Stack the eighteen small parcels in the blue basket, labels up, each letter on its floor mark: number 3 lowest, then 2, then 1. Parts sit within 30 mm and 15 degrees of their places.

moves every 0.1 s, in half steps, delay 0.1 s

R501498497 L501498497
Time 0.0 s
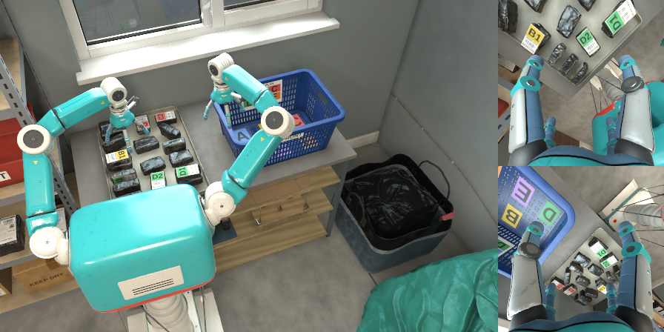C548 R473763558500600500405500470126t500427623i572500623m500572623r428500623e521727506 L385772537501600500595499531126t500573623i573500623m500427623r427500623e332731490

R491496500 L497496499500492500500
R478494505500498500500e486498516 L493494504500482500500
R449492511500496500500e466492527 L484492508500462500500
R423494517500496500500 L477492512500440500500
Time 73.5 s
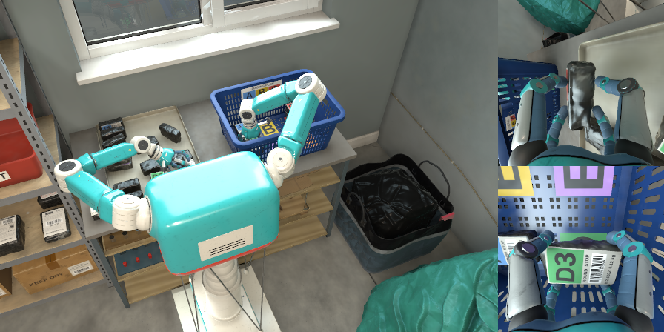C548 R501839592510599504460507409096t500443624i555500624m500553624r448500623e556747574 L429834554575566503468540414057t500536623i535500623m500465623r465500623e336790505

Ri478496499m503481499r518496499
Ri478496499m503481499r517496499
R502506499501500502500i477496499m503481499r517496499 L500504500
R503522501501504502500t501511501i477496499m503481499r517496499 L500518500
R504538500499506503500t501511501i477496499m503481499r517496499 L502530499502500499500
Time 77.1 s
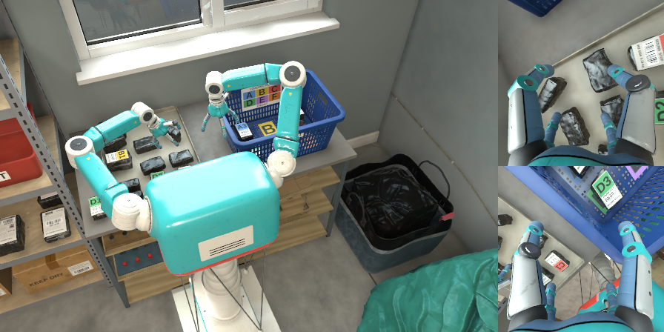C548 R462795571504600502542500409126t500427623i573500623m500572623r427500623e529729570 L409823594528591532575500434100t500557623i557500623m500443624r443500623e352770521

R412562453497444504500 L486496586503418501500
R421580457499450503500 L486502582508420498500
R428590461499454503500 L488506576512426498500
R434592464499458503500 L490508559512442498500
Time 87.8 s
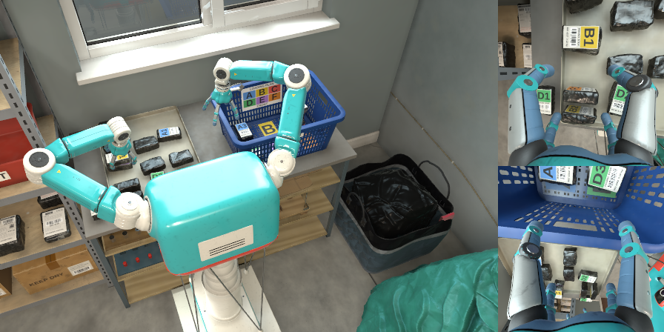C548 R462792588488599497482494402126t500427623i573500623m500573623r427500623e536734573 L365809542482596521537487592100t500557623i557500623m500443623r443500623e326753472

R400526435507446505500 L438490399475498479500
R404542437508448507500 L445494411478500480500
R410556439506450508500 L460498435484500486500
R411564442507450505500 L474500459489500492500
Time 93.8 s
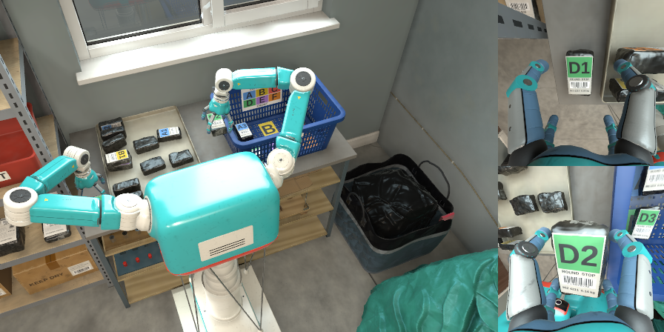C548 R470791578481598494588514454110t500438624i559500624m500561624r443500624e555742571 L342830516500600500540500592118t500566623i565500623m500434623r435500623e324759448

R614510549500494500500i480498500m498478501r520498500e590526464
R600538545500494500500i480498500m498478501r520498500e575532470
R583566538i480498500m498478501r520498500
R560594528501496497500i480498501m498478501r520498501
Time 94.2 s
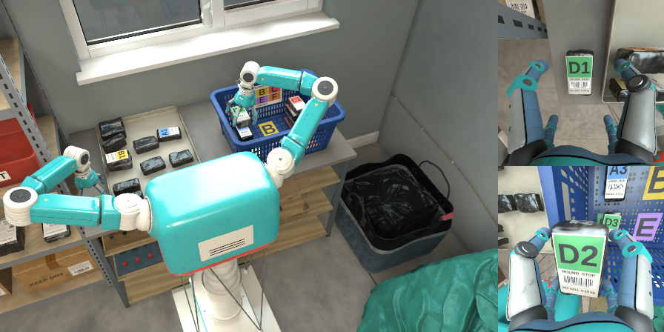C548 R493796588481598493589514458110t500438624i559500624m500561624r443500624e572748565 L342830516500600500540500592118t500566623i565500623m500434623r435500623e324759448

R538612516i480498501m498478501r520498501
R523614509i480498501m498478501r520498501
R513604504i480497500m498478501r520497500
R507576501i480497500m498478501r520497500
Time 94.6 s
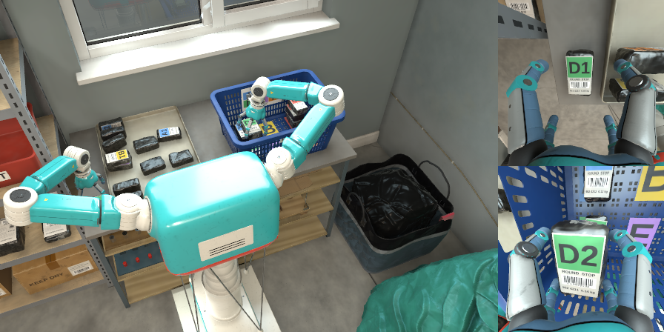C548 R501821592482598493590513459110t500438624i559500624m500561624r443500624e576757566 L342830516500600500540500592118t500566623i565500623m500434623r435500623e324759448

R502548499i480497500m498478501r520497500
R502520499i480497500m498478501r520497500
Ri480497501m497478501r520497501
Ri480497501m497478501r520497501
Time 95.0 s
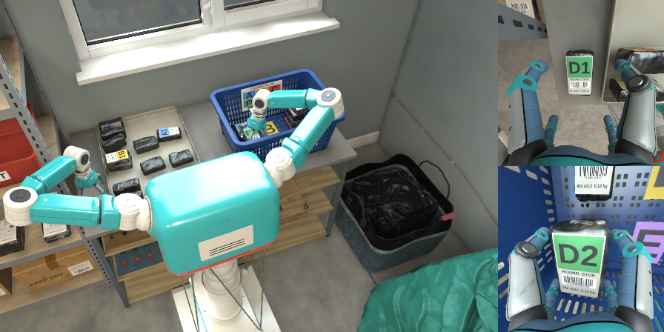C548 R501830592482598493590513459110t500438624i559500624m500561624r443500624e575759567 L342830516500600500540500592118t500566623i565500623m500434623r435500623e324759448

Ri480497501m497478501r520497501
R499500498i480497500m497479501r520497500 L501500497
R499514498i480497500m497479501r520497500e495496503 L501512497
R501530497501498502500i480497500m497479501r520497500e496504505 L499530498
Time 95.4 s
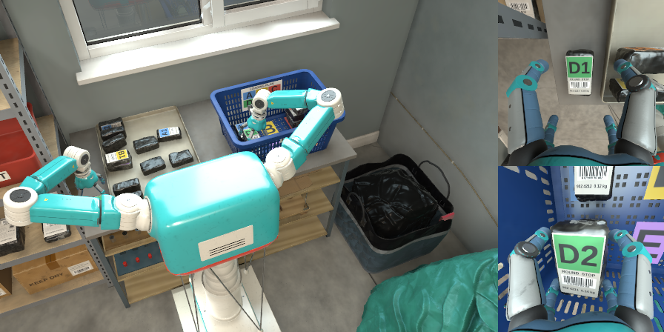C548 R501832592482598493590513459110t500438624i559500624m500561624r443500624e575759567 L342832516500600500540500592118t500566623i565500623m500434623r435500623e323760448

R500540496i480497500m497479501r520497500 L499554498
R500546496501498502500i481497500m497479501r520497500 L498572496
R501534497i481497500m497479501r520497500 L500572496502502499500
R500516500i481497500m497479501r520497500 L501560497
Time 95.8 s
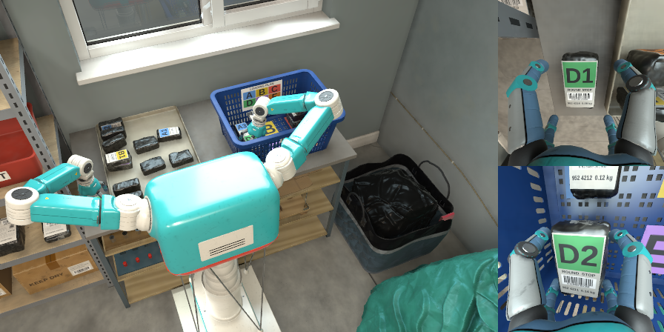C548 R501841591481598493591515460110t500438624i559500624m500561624r443500624e574762569 L341846516500600500541500591118t500566623i565500623m500434623r435500623e322764452

R502504499502500499500i481496501m497479501r520497500 L501542497
Ri481496501m497479501r521496500 L499524498
Ri481496501m497479501r521496500 L500510500
Ri481496501m497479501r521496500
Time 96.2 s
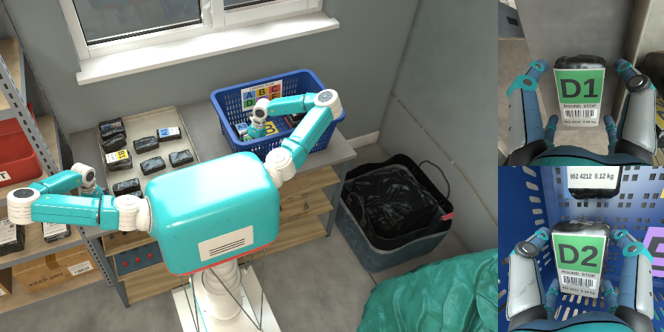C548 R501841592481598494591515460111t500438624i559500624m500561624r443500624e574762569 L341853515500600500541499591118t500566623i565500623m500434623r435500623e321766454

Ri481496501m497479501r521496500
Ri481496501m497479501r521496500
Rt499510501i485497501m498484501r516497501 Lt500495500i496500500m500503500r505500500
Rt500503501i495499501m499495501r505499501 Lt500487500i488500500m500511500r513500500
Rt500499500i501500500m500501500r499500500 L500498500i488500500m500511500
R502498499t500498500i502500500m500502500r498500500 Lt500491500i489500500m500511500r505500500
Rt500497500i503500500m500503500r497500500 Lt500500501i501500500m500499500r501500500
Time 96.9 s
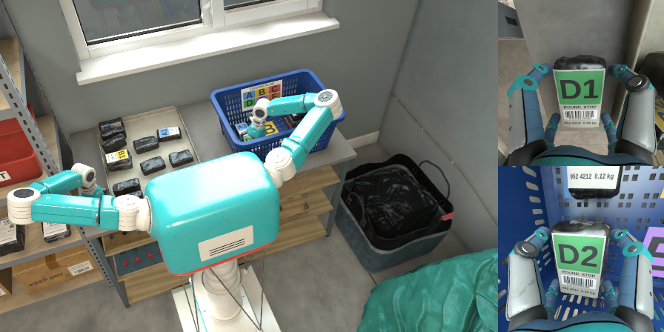C548 R501841592481598494591515460114t500436624i560500624m500563624r441500624e574762569 L341853516500600500541500591099t500555623i556500623m500443623r445500623e321766454

R501490497t500496500i504500500m500504500r497500500 L502496499t500502501i492500501m500506501r509500501
R499480498i504500500r497500500 L501490497t500495502i484500501m500515501r519500500
R499466498m500501500r496500500 L501474497t500488501i476500499m500523500r524500499
R500456500i502500500r495500500 L503454501i479500499m500520499
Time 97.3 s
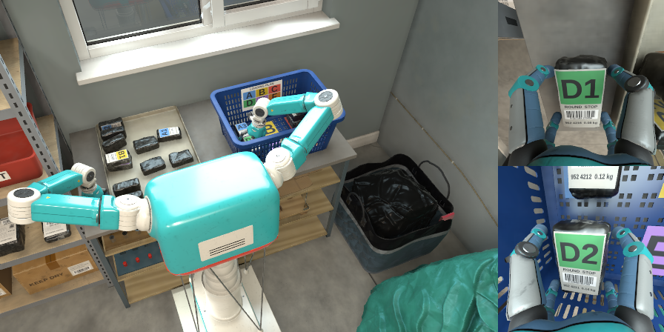C548 R501839591482598494591515460122t500432624i565500624m500567624r438500624e574761568 L341852515500600500541500591097t500556624i554500624m500445624r446500623e322765453

R502460499i502500500 L509430504
R501468497 L520414508i480501499
R501482497t500501499i501500499m500501499r499500499 L542414516i480501499r522501498
L566422527i480501499r522501498e504476538
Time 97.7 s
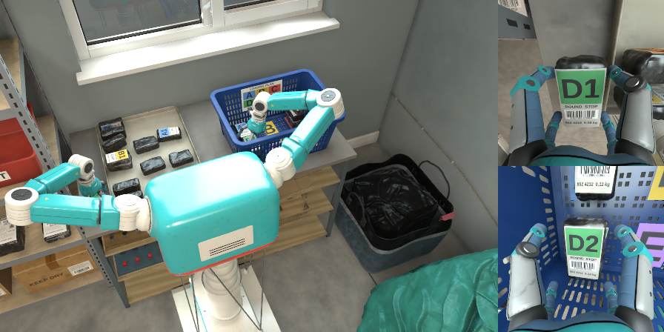C548 R501832591481598494591515460122t500432624i567500624m500567624r433500624e575759567 L345836517500600501541499591096t500555624i553500624m500446624r447500623e323761452

L588446540
Ri501500500r499500500 L604470547i480501499r522501498
R500498500 L614488549i480502499m499519499r522501498
L616494550500498500500i480502499m499519499r522502498
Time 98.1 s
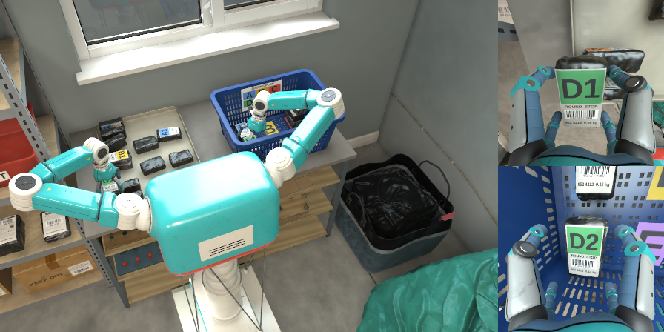C548 R501832591482598494591515460122t500433623i568500623m500568623r432500623e575759567 L365827526500600500541500591096t500555624i553500624m500446624r447500623e324759471

L617500552i480502499m499519499r522502498e542496632
L617504552i480502499m499519499r522502498
L616512550i480502499m499519499r522502498
L614522549i480502499m499520500r522502499
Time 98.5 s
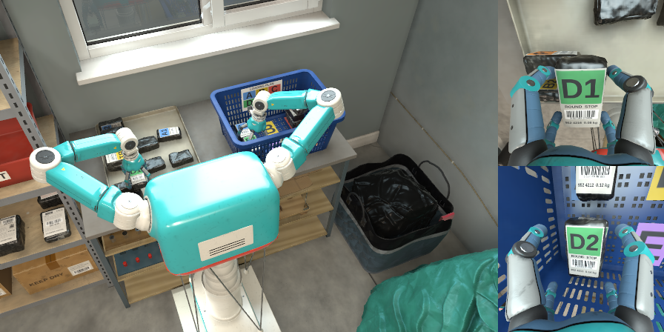C548 R501831592482598494591515460122t500433623i568500623m500568623r432500623e575759567 L390828537500600500540500592096t500555624i553500624m500446624r447500623e335759499

L611532548i480503499m499520500r522503499
L610538546i480503499m499520499r522503498
L602540544i480503499m499520499r522503498e591526583
L589536537i480503499m499520499r522503498
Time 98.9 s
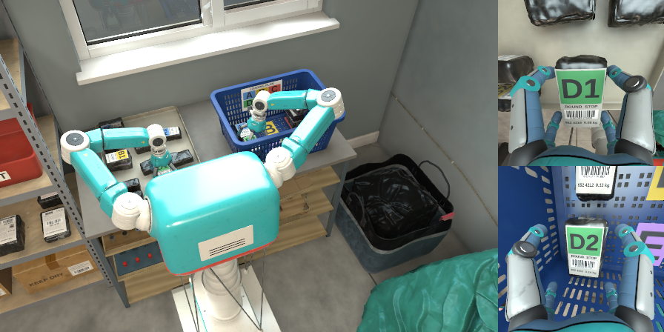C548 R501831592482598494591515460122t500433623i568500623m500568623r432500623e575759567 L415836548500600499540501592096t500555624i553500624m500446624r447500623e354765521

L566526527i480503499m499520499r522503498
L541518515i480503499m499520499r522503498
L519506506i480504499m498520499r522504498
L505500502i480504499m498520499r522504498
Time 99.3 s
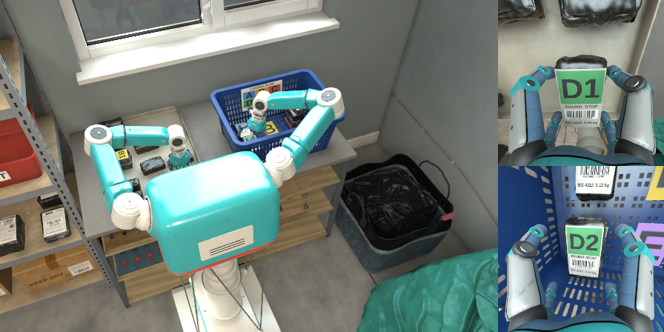C548 R501832592482598494591515460122t500433623i568500623m500568623r432500623e575759567 L427842554500600500540500592096t500555624i553500624m500446624r447500623e363768527

Li480504499m498519499r522504498
Li480504499m498519499r522504498
L499498498i480504499m498519499r522504498
L499510498i480504499m498519500r523504499
L499524498501500502500t500489500i480504499m498519500r523504499
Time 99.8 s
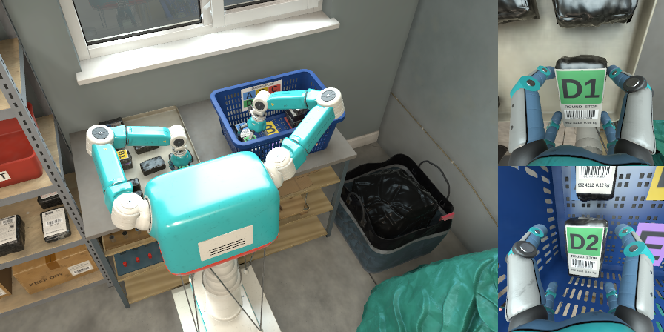C548 R501831592482598494591515460122t500433623i568500623m500568623r432500623e575759567 L427842554500600500540500592096t500555624i553500624m500446624r447500623e363769527

L499536498i481504499m498519500r523504499
L501540497i481504499m498519499r523504498
L501530497i481504499m498519499r523504498
L499514498i481505499m498519500r523505498
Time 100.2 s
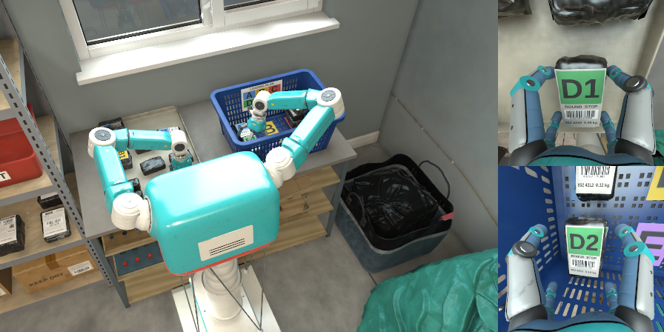C548 R501831592482598494591515460122t500433623i568500623m500568623r432500623e575759567 L427851554499600500540500592096t500555624i553500624m500446624r447500624e364774528

L499504498i481505499m498519500r523505498
Li481505499m498519500r523505498
Li481505499m498519500r523505498
Li481505499m498518500r523505498
R501494497t500496500i504500500m500504500r496500500 Lt500492500i485503499m498514500r517503499
R499480498t500495500i505500500m500505500r495500500 Lt500497500i495501500m499505500r506501500
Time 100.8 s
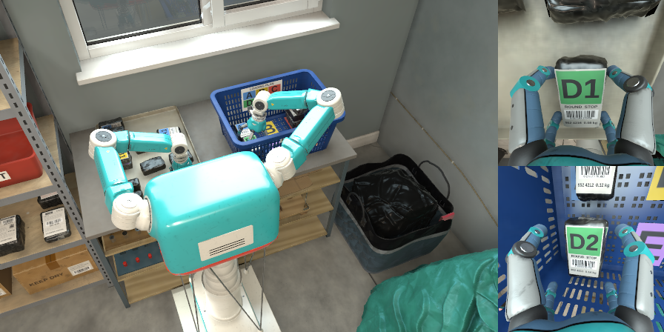C548 R501831592482598494591515460122t500432623i568500623m500568623r432500623e575759567 L427852554500600501540500592096t500555624i553500624m500446624r447500623e364774528

R499460498 L502496499t500501500i501500500m500499500r499500500
R496430497 Lt500502500i502500500m500498500r498500500
R494402497 L499494498t500503500i503500500m500497500r497500500
R486386491 L499484498t500504500i504500500m500496500r496500500
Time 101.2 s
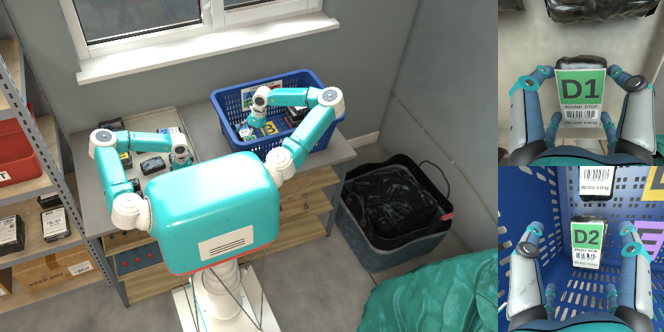C548 R501820591482598494591515460126t500427623i573500623m500573623r427500623e576755565 L427852554499600500540500592100t500557624i555500624m500443624r445500623e364774528

R477386487499500498500e482462496 L499468498t500509500i513500500m500487500r487500500
R456402476500500496500e463460510 L488446495t500510500i511500500
R429424463502500495500e442460523 L472426490t500507499m500493499r492500499
R405450452502500495500e423462534 L450414481500502500500t500502499m500500499
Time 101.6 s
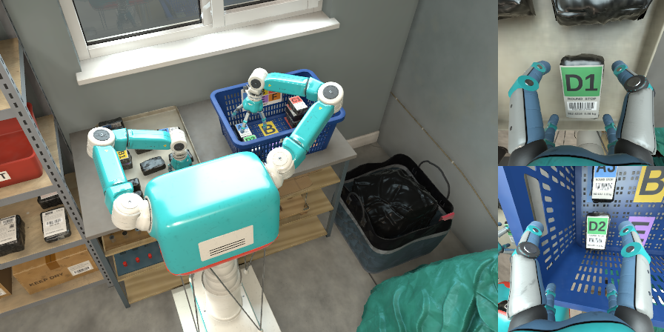C548 R493798588484598494591513461126t500427623i573500623m500573623r427500623e568747567 L425843553499600500540500592122t500567624i567500624m500431624r433500623e360768525

R392470444503500492500e404462537 L429412472
R385484440503500492500e389464533 L413416467
R385494440503502494500e382468525 L402420463
R393516443503502494500e384480520 L396426461
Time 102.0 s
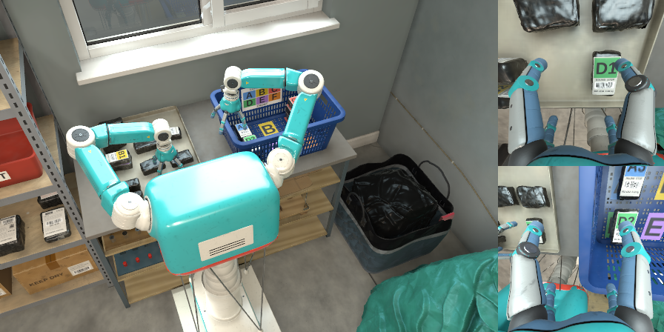C548 R470793576490599496592508460126t500427623i573500623m500573623r427500623e545739574 L408825547500600501541500591121t500567623i568500624m500433623r432500623e344757510

R400538446503500494500e384492515 L396430461
R408562453502500495500e388508514 L399442462
R417580458502500495500e393520511 L405454466
R422592459502500495500e393530506 L430470473
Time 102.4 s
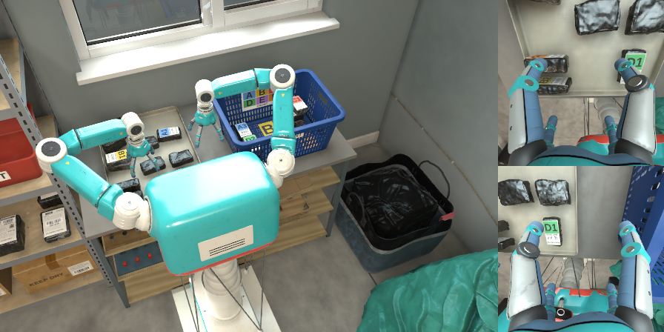C548 R449804565495600498592504460126t500427623i573500623m500573623r427500623e520740576 L386811539500600501541499591121t500567623i568500624m500433623r432500623e331753488

R424592458503500496500 L458482484
R430586462503500496500 L480490492
R438576467503500496500
R453554475
